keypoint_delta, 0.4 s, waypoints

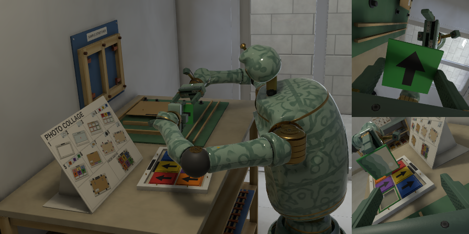R -5 618 1855, -46 27 -85, -84 17 51, 94. L -8 616 1698, 29 20 94, 6 -98 19, 79. Base. Camera 791, -2 35 94, 100 6 0

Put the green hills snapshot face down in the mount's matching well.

R477479578455590539535616610 L539467509483664479460595383 B500500500
